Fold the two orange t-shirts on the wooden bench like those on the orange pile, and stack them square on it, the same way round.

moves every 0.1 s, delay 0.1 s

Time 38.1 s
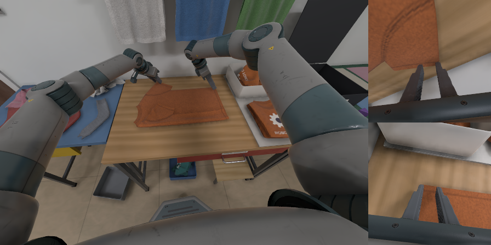C552 R549630421554584506512500401028e560544352 L458630436524582552409500541028e404569324

R502504499e498512501 L501504500
L500501500500500500500e507499503
hold
hold
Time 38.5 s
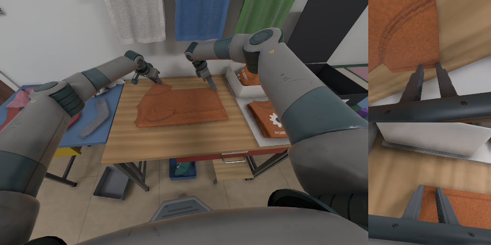C552 R549631421554584506512500401028e561545352 L459631437523582553409500541028e405568324

hold
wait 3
L501498498
hold
hold
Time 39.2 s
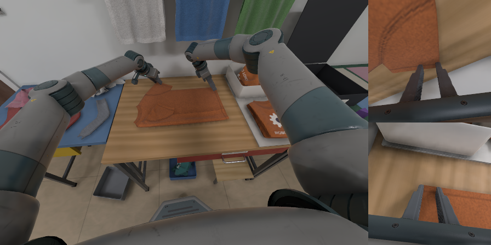C552 R549631421554584506512500401028e561545352 L459631437523582553409500541028e405568325

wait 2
R500500499 L500500499
R500501499 L500502498
R500503498 L500504498
R500503498 L500505498
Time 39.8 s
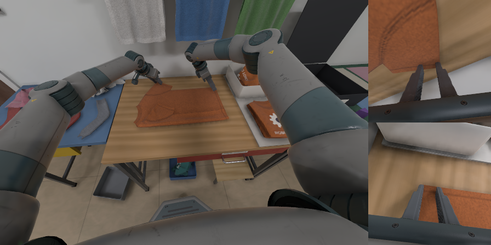C552 R549632421554584506512500401028e561546352 L459632436523582553409500541028e405569324

R500503498 L500505499
R500503499 L500505499
R500504499 L500506499
R500505499
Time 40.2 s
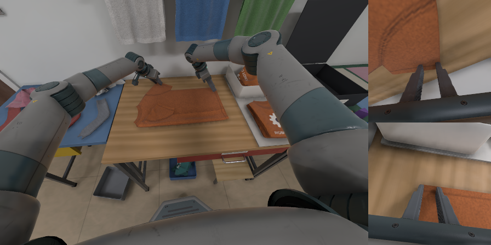C552 R549633422554584507512500401028e560547353 L459633437524581553409500541028e405570325

hold
R500504499500500500500
R501504498 L501506498
R501504497500500500494 L502506498499500501493
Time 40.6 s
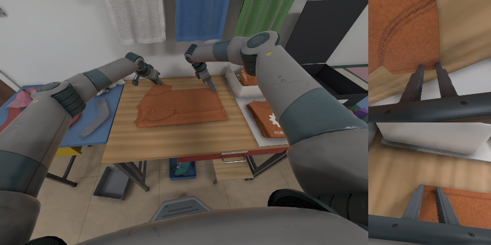C552 R549633422555584507512500401028e560547353 L459633437524581553409500541028e405570325

R501503496 L503505497
R501503495500500500495 L504505497499500501496
R501503495 L505505496
R501503494500500501495 L505505496499500500494
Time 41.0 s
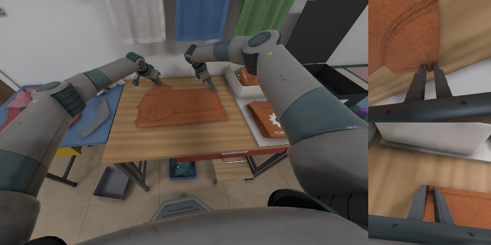C552 R549633421555583507512501401013e561546353 L460632437523581553409500541012e405570325

R501503493 L506505496
R501503493500500501494 L505505496499500500494
R501503495499500500494 L505505496499500500494
hold
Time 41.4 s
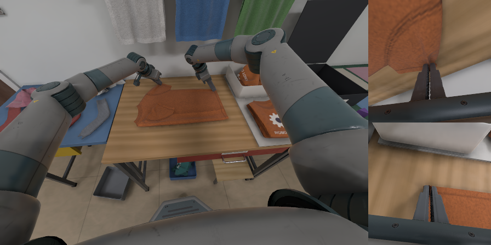C552 R549633419554584507512501401005e563545353 L461632436523581553408500540004e405570325

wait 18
L501506498
hold
hold
L501505498
hold
hold
hold
hold
hold
hold
hold
hold
hold
hold
L501506498
hold
L501505498
hold
hold
hold
hold
hold
hold
hold
hold
hold
hold
hold
L501506498
hold
L501505498
hold
hold
R501504498
hold
hold
R501502497501500501500 L502502496500503500500
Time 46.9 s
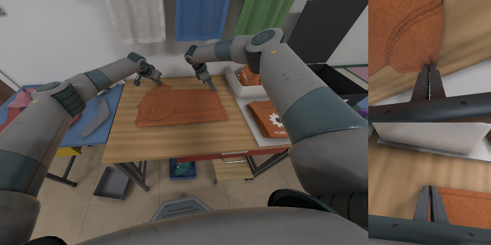C552 R549633419555583507512501401005e563545353 L461632436523581553408500540004e405570325

R501500497501500502500 L502497494500505500500
R501498497502500503500 L502493493499508501500
R501496496502499503500 L502488492499509501500
R501494496503499503500 L501484491499510500500
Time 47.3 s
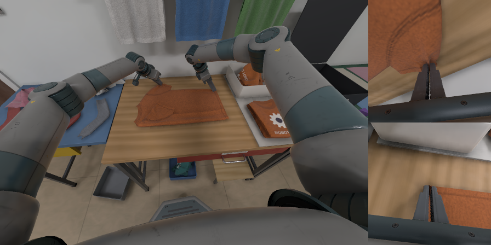C552 R549632418553585509512503401005e566543352 L462631434527582551412500547004e404569324

R501493496504500503500 L501482489500511500500
R500492496504500503500 L501481488500512500500
R500493495504500504500 L503480487500512500500
R501492495504500504500 L502480486500513500500
